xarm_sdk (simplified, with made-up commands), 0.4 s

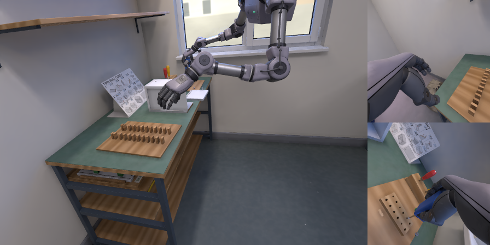R 465 -646 1017, 12 -27 -95, 99 11 10, 35, tips 15 20 124, 22 69 125, 5 69 125, -13 67 122, -32 64 110. L 541 432 1094, 42 -13 -90, -71 -66 -24, 65, tips 15 -6 124, 24 -87 125, 5 -87 125, -14 -86 122, -36 -87 109. Base. Camera 426 1240 1417, 7 -88 -47, -99 -2 -11
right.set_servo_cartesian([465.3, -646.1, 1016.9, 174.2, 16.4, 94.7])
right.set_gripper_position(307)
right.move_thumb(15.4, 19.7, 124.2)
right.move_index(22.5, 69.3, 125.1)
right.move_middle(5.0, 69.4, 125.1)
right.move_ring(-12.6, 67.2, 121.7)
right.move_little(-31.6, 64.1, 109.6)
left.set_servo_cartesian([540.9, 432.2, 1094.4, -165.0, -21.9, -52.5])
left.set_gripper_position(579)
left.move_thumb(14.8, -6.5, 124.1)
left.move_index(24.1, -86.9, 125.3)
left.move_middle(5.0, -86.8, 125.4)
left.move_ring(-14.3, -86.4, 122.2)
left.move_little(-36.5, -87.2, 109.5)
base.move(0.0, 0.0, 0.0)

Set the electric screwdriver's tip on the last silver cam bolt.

right.set_servo_cartesian([464.6, -646.5, 1011.7, 174.4, 16.2, 94.7])
right.set_gripper_position(178)
right.move_thumb(18.6, 58.4, 109.5)
right.move_index(21.5, 49.4, 119.1)
right.move_middle(5.0, 53.7, 118.4)
right.move_ring(-14.6, 64.2, 121.2)
right.move_little(-32.0, 63.9, 109.6)
left.set_servo_cartesian([540.8, 432.3, 1094.6, -165.0, -21.9, -52.5])
left.set_gripper_position(578)
left.move_thumb(14.9, -6.6, 124.2)
left.move_index(24.1, -87.1, 125.3)
left.move_middle(5.0, -86.6, 125.3)
left.move_ring(-14.4, -86.6, 122.4)
left.move_little(-37.0, -87.2, 108.9)
